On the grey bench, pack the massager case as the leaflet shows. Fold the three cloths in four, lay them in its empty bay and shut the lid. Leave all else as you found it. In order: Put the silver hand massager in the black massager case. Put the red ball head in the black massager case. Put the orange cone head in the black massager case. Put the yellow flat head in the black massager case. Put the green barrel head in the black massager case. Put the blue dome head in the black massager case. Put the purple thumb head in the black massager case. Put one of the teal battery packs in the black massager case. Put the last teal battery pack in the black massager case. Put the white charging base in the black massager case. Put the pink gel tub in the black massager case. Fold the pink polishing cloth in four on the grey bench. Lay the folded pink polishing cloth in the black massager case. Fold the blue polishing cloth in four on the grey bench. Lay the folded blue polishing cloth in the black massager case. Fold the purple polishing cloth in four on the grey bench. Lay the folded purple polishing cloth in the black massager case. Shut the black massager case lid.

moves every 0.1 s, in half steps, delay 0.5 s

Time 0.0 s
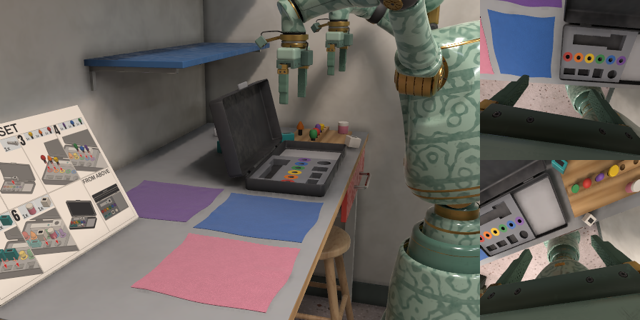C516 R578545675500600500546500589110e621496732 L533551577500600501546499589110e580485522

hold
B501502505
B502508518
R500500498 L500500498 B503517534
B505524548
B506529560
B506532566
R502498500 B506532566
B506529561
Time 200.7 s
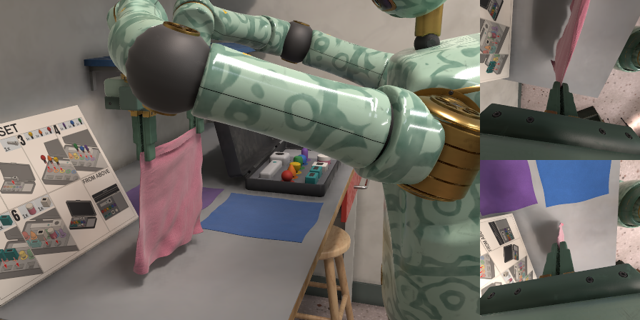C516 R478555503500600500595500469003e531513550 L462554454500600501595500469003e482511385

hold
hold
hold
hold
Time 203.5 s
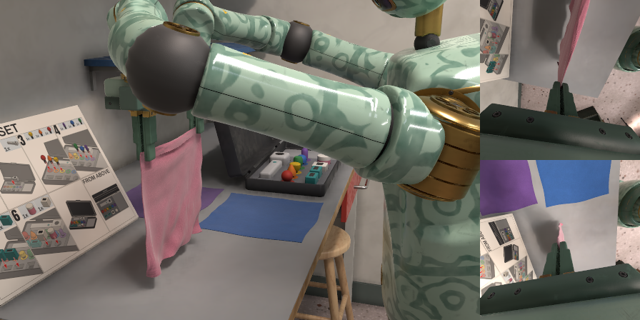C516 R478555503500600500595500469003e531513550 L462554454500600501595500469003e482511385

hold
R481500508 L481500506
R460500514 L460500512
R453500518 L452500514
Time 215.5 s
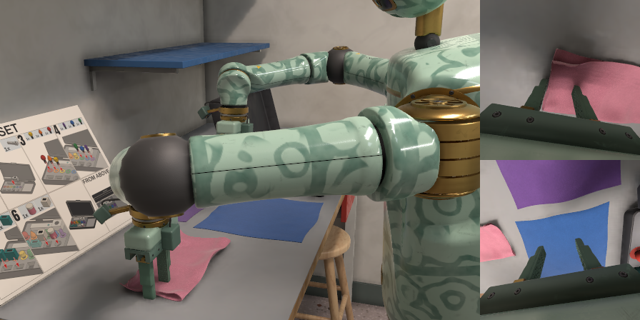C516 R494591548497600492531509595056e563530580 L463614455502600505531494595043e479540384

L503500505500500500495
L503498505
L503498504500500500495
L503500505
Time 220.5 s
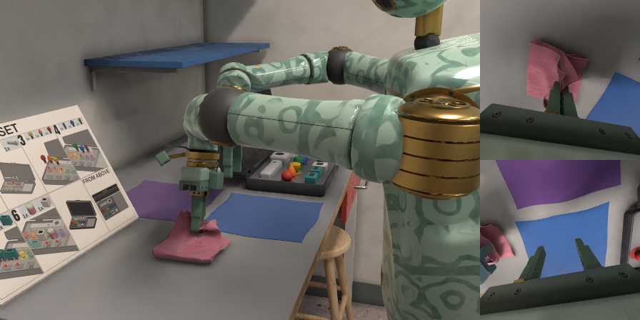C516 R494591548497600492531509595056e563530580 L478606499493597477530524592003e495535443

L508502519516500497511
L509498525519500494500
L514498528521500494500
L516498527523500493500
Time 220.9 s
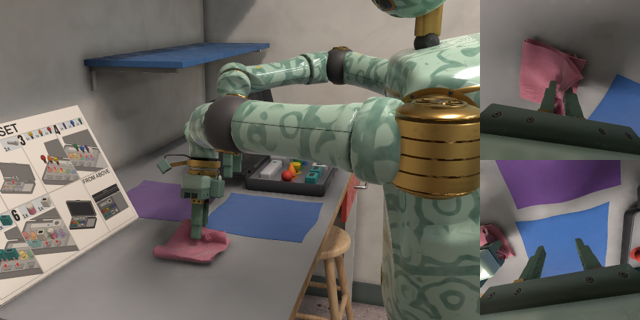C516 R494591548497600492531509595056e563530580 L478611501493597476530525592031e498539445

L514496528525500493500
L511494524521500494500
L510496520515500495503
L509496513509500496500
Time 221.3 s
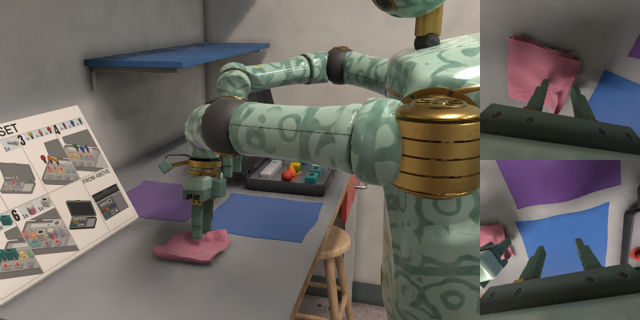C516 R494591548497600492531509595056e563530580 L480611506497599489531512594042e495539443

hold
hold
L500500500
hold
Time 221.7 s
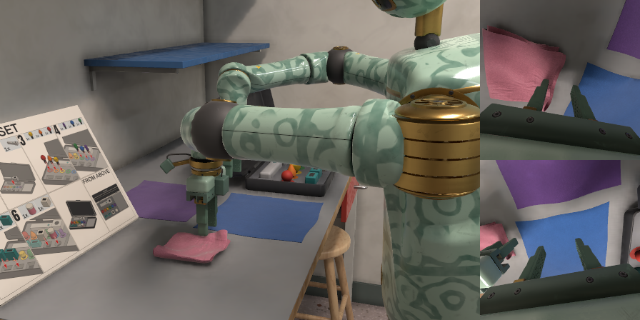C516 R494591548497600492531509595056e563530580 L483610511501600504531496595044e493540439

hold
hold
L503462493495510503500
L504428487489522504500e502450502
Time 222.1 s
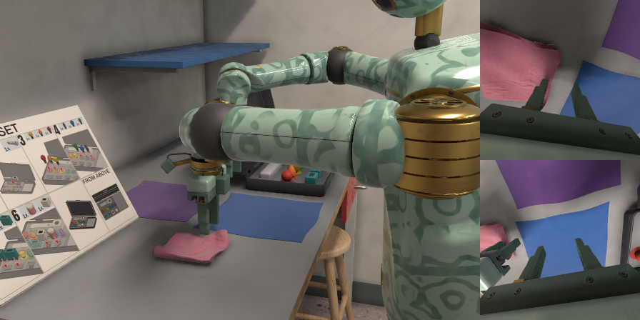C516 R494591548497600492531509595056e563530580 L483610512502600506531494595045e492540438

L503432475493528504500e491450485
L505452462498532500500
L506466446500534498500
L506472438498534498500
L506484458498522500500
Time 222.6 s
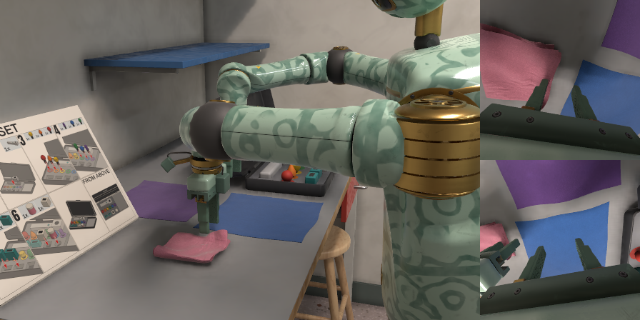C516 R494591548497600492531509595056e563530580 L483605511501600503536497593045e492535439

L503494485
hold
hold
R493500477 L505492464500514498500
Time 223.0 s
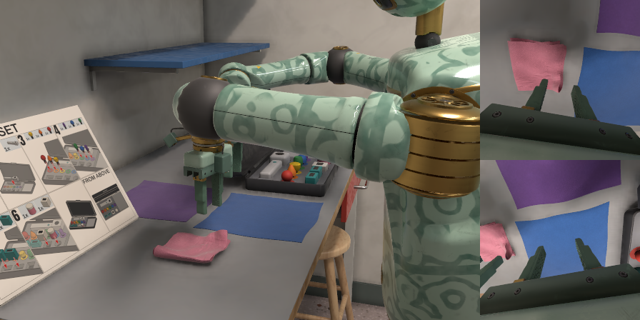C516 R494591548497600492531509595056e563530580 L484594502500600501558499582045e486528428

R485500454 L511486431500530498500
R481500445 L511486422500534500500
R482500449 L514490428500536500500
R484502452 L518492435500536498500
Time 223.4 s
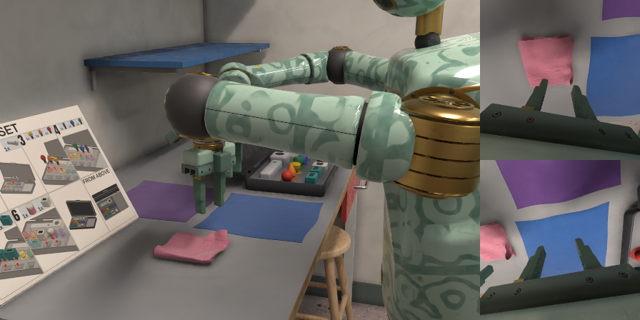C516 R494591548497600492531509595056e563530580 L485593498500600500563500578045e485528426

R484504450 L520494437498536498500
R484506450 L522496435498536498500
R485506454 L524496438500534498497
R485506454 L527496440500536500500
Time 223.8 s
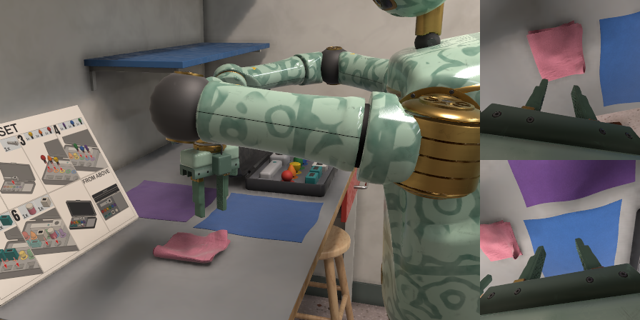C516 R491591539497600492531508595056e555530576 L486591485500600501577500563045e481526411

R485506454 L529498443498536500500
R485508456 L531498451498536498500
R486512458 L533498461500536498500
R486516458 L537500472500536500500
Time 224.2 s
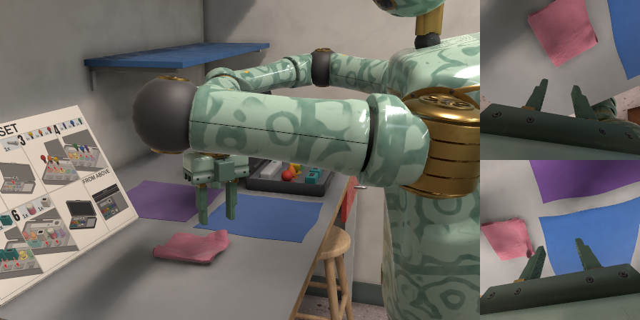C516 R487592528497600492531509595056e548531572 L490590471500600501591499540045e479527398

R486522458 L539502482498536500500
R486528460 L538504486498534498500
R488532462 L538506488500534498500
R488536462 L538508488500534500500
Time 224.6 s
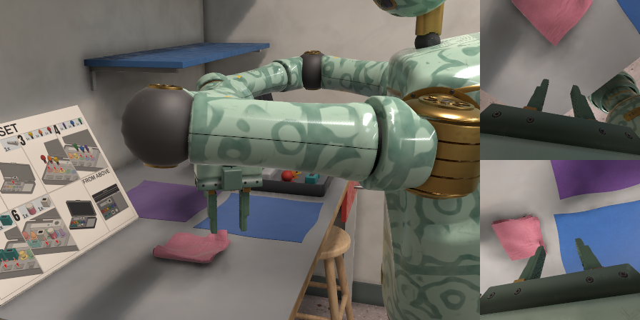C516 R484594519497600492531509595056e541532567 L496589460500600501599500514042e479528388

R487534464500500502500 L536510489500534500500e499522504
R494522479 L523506493500520500500
L507502496500506500500
hold
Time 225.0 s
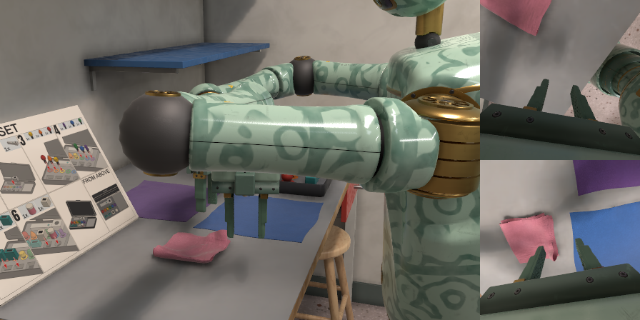C516 R480600510498600492531509595056e535536561 L504590456500600500599500488042e478530388

hold
R497514496
R495530493
R495532493
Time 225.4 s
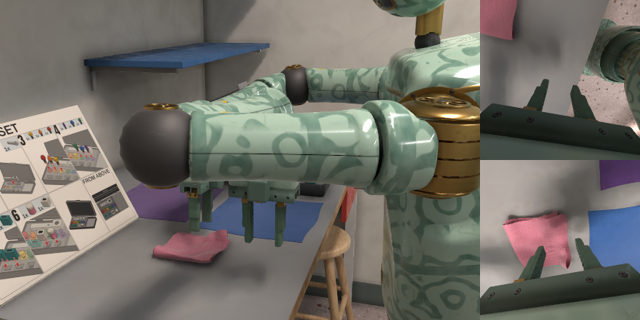C516 R478606504497600492531508595056e532539557 L510592454500600501595500469042e478532388

R497526496
R502518498
R502512498500500500496
hold
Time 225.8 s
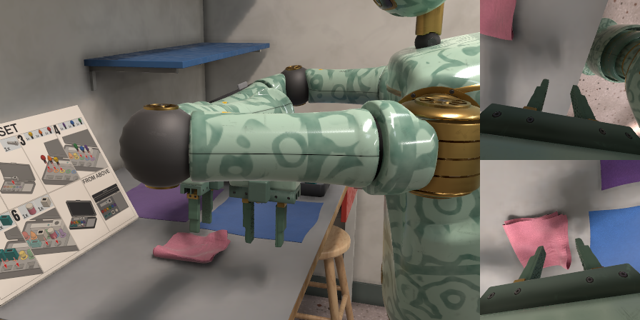C516 R478608503497600492531509595056e532541556 L510592454500600500595500469042e478533388

R499502496500500500492
R498502490 L500500500
R498502490498500500494
R498502492
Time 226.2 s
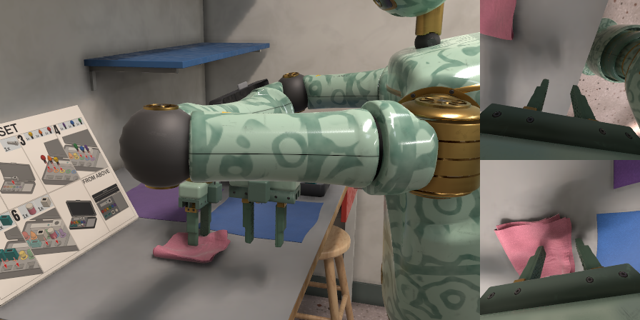C516 R477613502497600492531509595056e531543555 L510592454500600500595500469042e478532388

R498500492498500502492
R498500490
R498500492498500500496
R499500494
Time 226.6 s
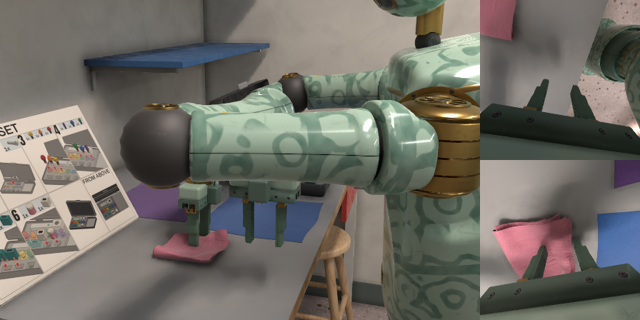C516 R477614502497600493531508595043e531543554 L510592454500600500595500469042e478533388

R499500496500500500494
R499500494
R499500494500500500495
R499500494
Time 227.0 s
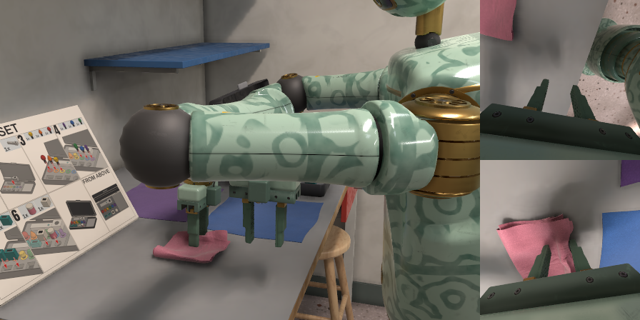C516 R477614500497600492531509595033e530543553 L510592454500600500595500469042e478533388

R499500494500500500494
R499500494
R499502494500500500494
R499502494
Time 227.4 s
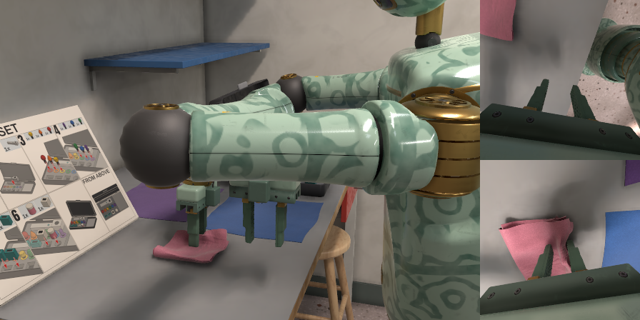C516 R476614499497600492531509595023e530543552 L510592454500600500595500469042e478532388

R499500494500500500494
R498500492500500500494
R498500492
R501500494
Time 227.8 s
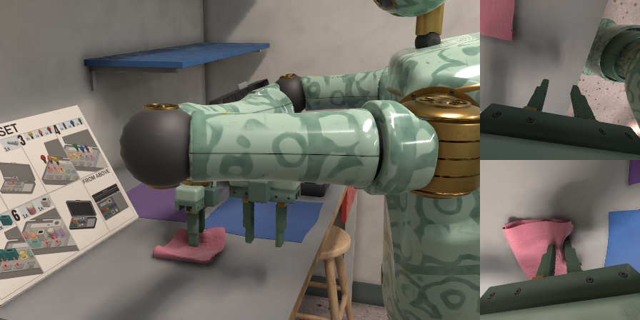C516 R476613498497600492531509595013e529543551 L510592454500600500595500469042e478533388

hold
hold
hold
R500492498
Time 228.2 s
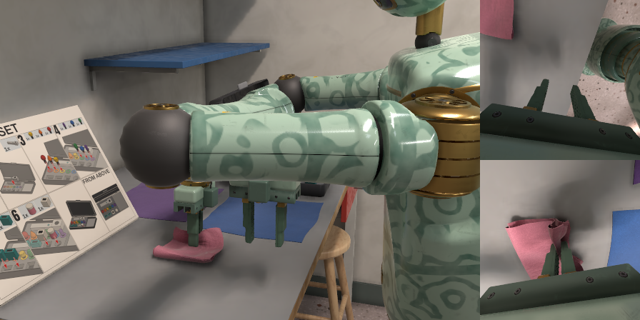C516 R475613497497600492531509595006e528543550 L510592454500600500595500469042e478533388

R499484496
R499472496502500500500
R499462494504500499490
R498452492506500499500
R498450490
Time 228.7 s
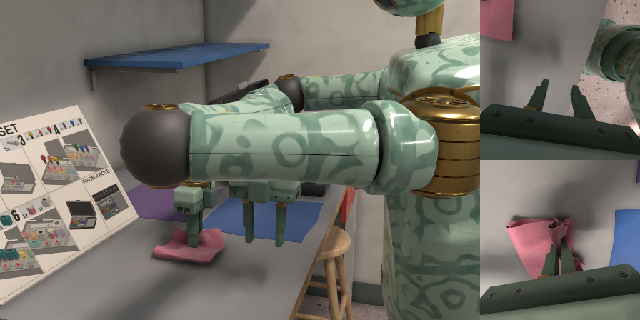C516 R475613496497600492531509595006e528543550 L510592454500600500595500469042e478533388

R498466492502500500500
hold
hold
hold
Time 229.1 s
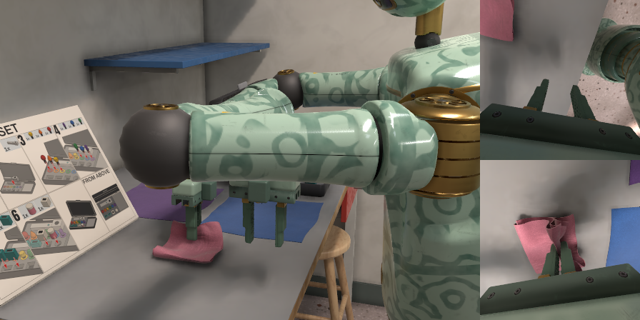C516 R475607495498600494531507595005e527538549 L510592454500600500595500469042e478532388

R503520505496500501500e506524509 L502498500
R504540509494500501500
R506546511493500504500
R506540511493500504512
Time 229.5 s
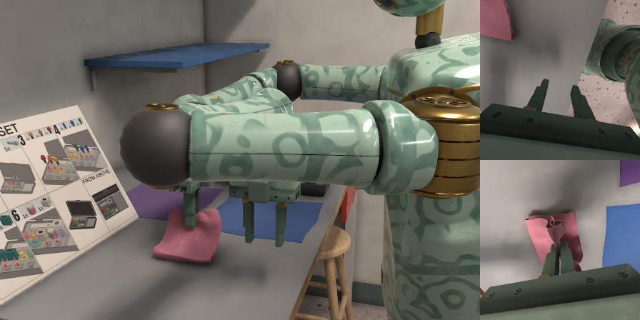C516 R474601494498600495531505595005e526535548 L510592454500600500595500469042e478533388

R506524511
R507510513502500500523
R507502517506500499500
R508500521508500498511
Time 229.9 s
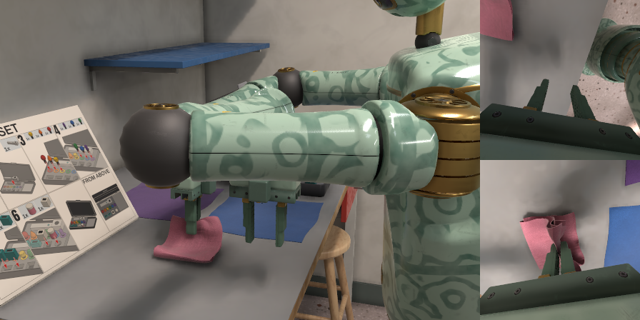C516 R475608496497600491531509595005e528541550 L510592454500600500595500469042e478532388

R511498526507500496500
R515498532509500496504
R517498535510500498500
R517496533508500498500
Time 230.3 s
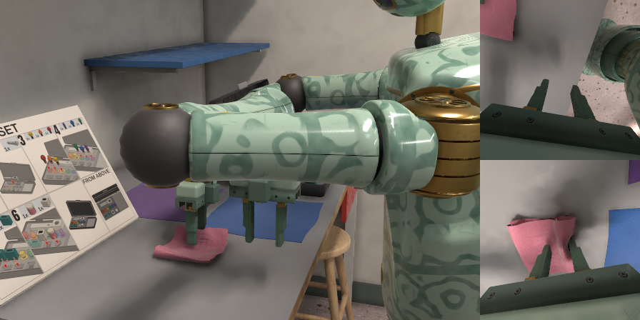C516 R476612499497600491531509595033e530543553 L510592454500600500595500469042e478532388

R516496531505500497500
R516494529502502498504
R512478520500514500500
R508462511500528500500
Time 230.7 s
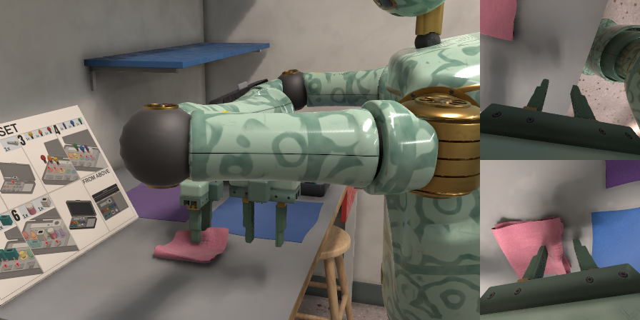C516 R479612506499600498531502595048e531541555 L510592454500600500595500469042e478532388

R505462503500534500500
R504474499500534500500
R503486493500534500500
R504490489498534502500
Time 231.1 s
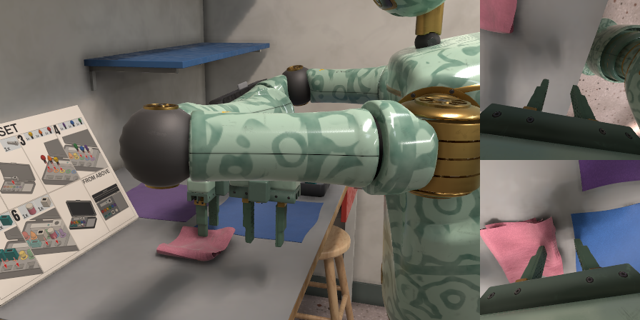C516 R482609512500600500536500593052e535538559 L510592454500600500595500469042e478532388

R503494483498534502500
R502494481498534500500
R500494478500534500500
R501496475500534502503
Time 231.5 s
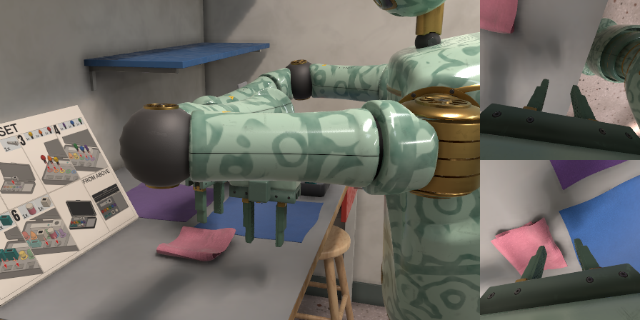C516 R483603512500600500559500581052e535536560 L510592454500600500595500469042e478532388

R501496473498534502500e492516491
R501496473498534502500
R501498473498534502500
R501498475498534502500
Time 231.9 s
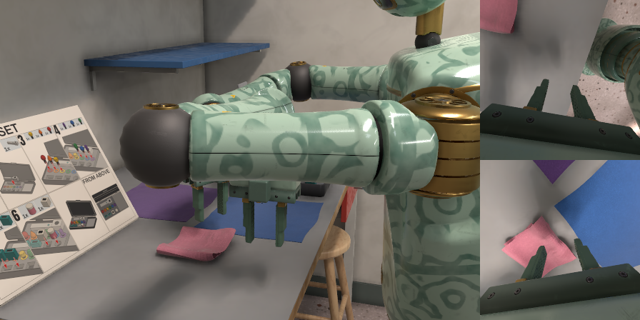C516 R483602508499600499578501563052e534537559 L510592454500600500595500469042e478532388

R502498477498534502500
R500500480500534502500
R500502482500532500500
R500502482498534502500
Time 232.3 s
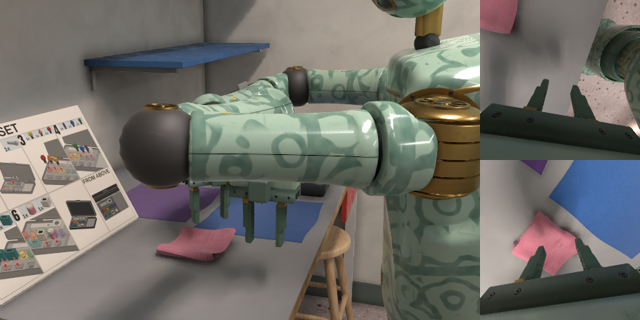C516 R483602502497600499591503541055e532540557 L510592454500600500595500469042e478532389

R502504481498534502500
R503506483500532502500
R501508484500534502500
R500508482500534502500
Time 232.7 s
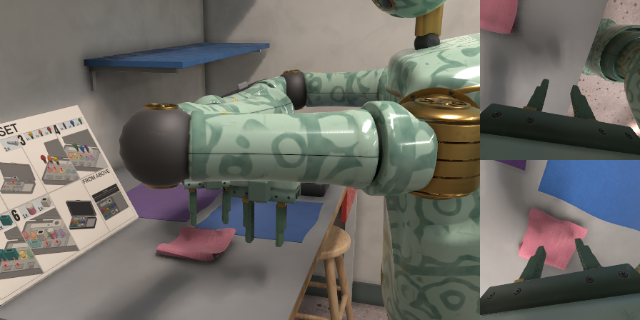C516 R483602497496600500599504516055e530542554 L510592454500600500595500469042e478532389

R500508482500534502500
R501508484500532502500
R502506489500518502500
R502500498500506500500
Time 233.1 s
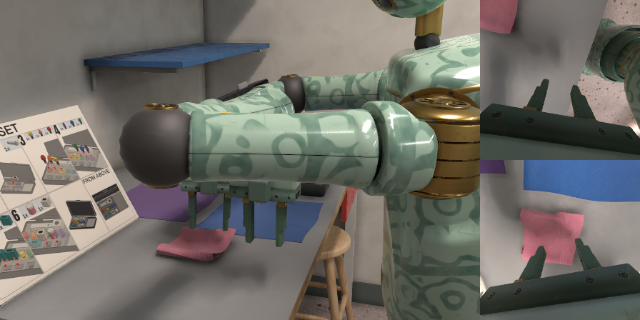C516 R483603494495600501599505490055e529544552 L510592454500600500595500469042e478532389

R502498500
hold
R504502501
R513518505
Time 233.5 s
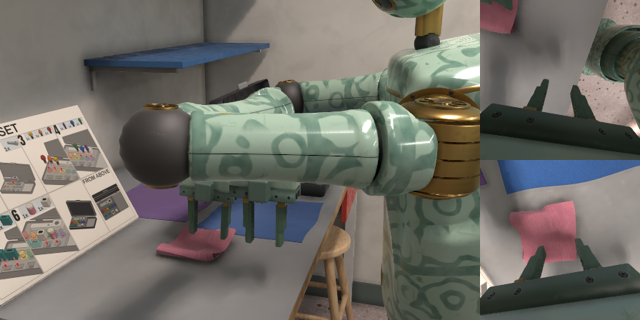C516 R483605490494600502595507469055e528547549 L510592454500600500595500469042e478532389

R522534508
R518536507
R509528502e509526502
R502520500
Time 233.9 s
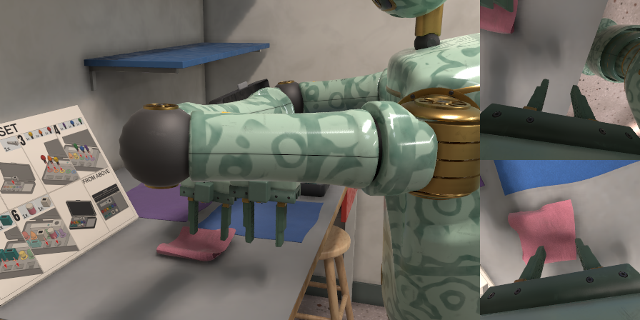C516 R484605490494600502595506468055e528547549 L510592454500600500595500469042e478532389

R500514500500500502496
R498508500
R495506503500500502494
R493506504
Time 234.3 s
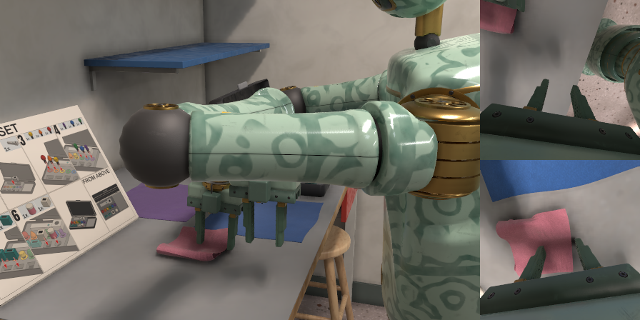C516 R487612492494600502595506468055e530552551 L510592454500600500595500469042e478532389

R491504504501500504494
R489504504
R491504504503500504493
R491504504503500504500
